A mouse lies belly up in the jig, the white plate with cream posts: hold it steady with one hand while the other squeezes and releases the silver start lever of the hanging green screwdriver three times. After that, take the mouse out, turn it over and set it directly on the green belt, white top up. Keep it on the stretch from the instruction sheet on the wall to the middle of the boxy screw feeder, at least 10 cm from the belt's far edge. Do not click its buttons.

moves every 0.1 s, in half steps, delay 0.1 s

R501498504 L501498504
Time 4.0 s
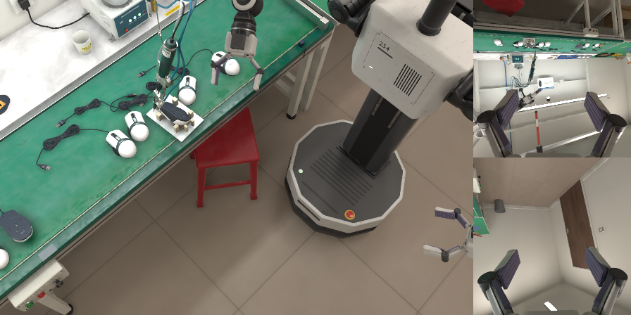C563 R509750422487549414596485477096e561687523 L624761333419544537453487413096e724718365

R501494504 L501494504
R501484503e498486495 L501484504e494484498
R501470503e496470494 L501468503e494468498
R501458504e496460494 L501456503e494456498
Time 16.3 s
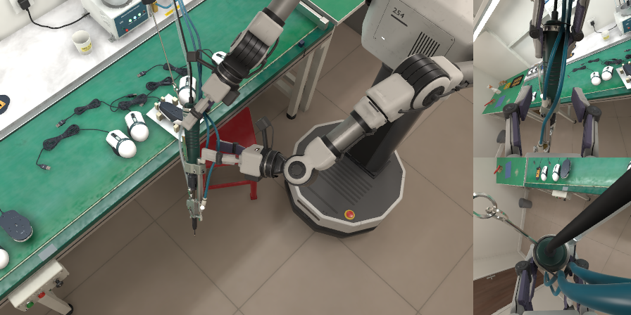C563 R484743393442568456530568567038e565669467 L496751378410526536544563564062e607703396

L465512515502500501500
L467512516
L467510514501500503500
L472508513
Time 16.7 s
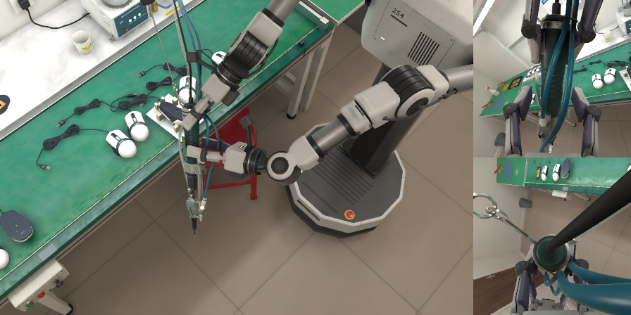C563 R484744393442568456529568567038e565669467 L487754381411526537544562565062e603713396

L479506510
L490502505
L500500500
hold
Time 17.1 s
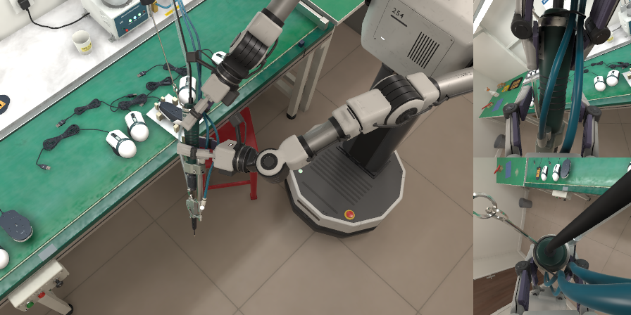C563 R483744393442568456529568567038e565669467 L482755383410525537544562565062e601721396

L509498499
L509498499500500500488
hold
hold
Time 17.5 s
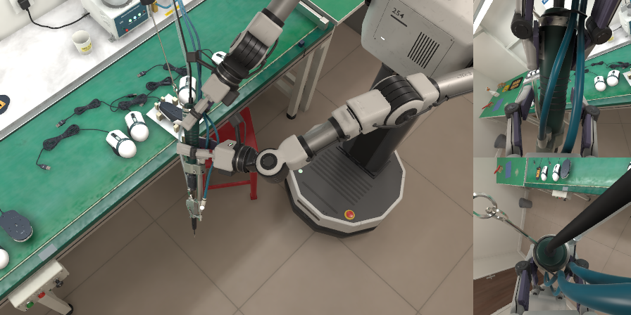C563 R484744393442568456529568567038e565669467 L482755383410525536544562565052e601722396

L508500501
L508500501500500500490
hold
hold
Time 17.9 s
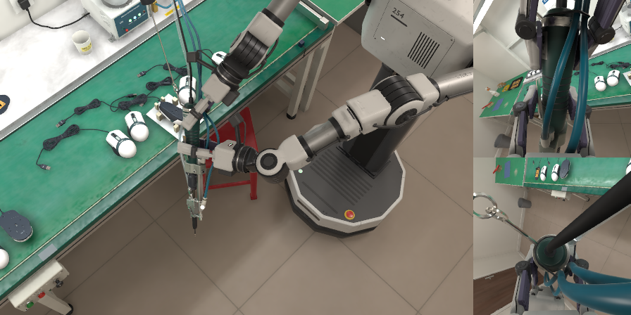C563 R484744393442569457530567568038e565669467 L482755383410525536544562565043e601722396

hold
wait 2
R505498491496500499532
hold
hold
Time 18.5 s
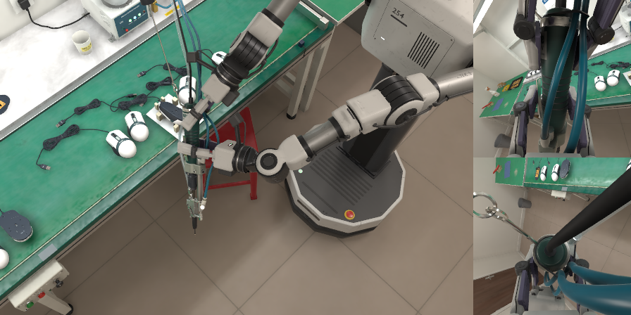C563 R484744393442569456530568567044e565670467 L482755383410525537544562565043e601722396

R504502501
hold
hold
hold
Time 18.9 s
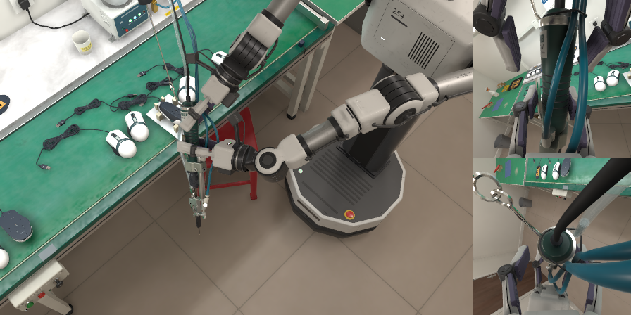C563 R484744392442568456530568567070e565670467 L481756384410525537544562565044e600722396

hold
hold
hold
R505500498
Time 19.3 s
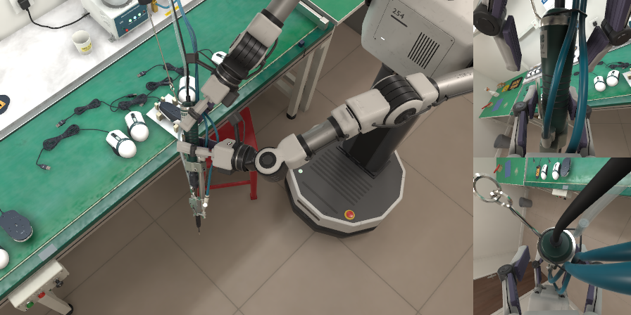C563 R484744393442568456530568566070e565670467 L481756384410525537544562565044e600722396

R506500496
hold
hold
hold
R503498503499500502493
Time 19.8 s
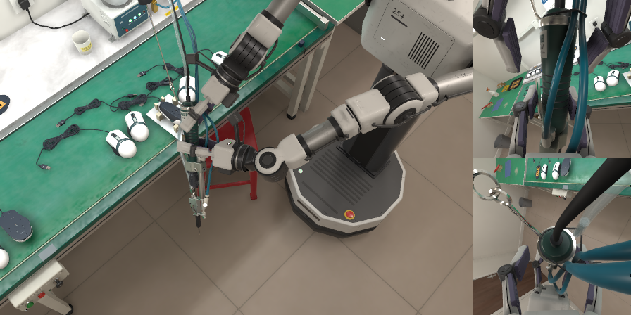C563 R484744392442568456530568566070e565670467 L481756384410525537544562565044e600722396

R499500508499500502486
R497500509500500500500
R495500509
hold
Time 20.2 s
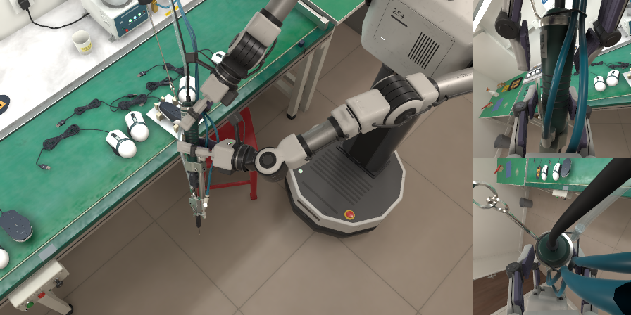C563 R483745394442568455530569566056e564670468 L481756384410525537544562565044e600722396

R504500501
hold
R507498498500500500460
R505498498500500500460
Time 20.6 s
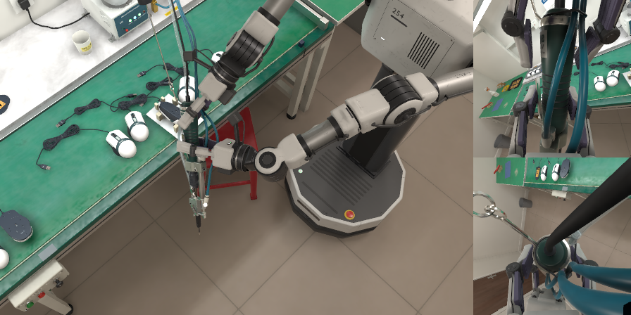C563 R482745395442568455530569566056e563669468 L481756384410525536544562565044e600722396

R504498499500500500460
R504498499500500500460
hold
R503496497499500502500
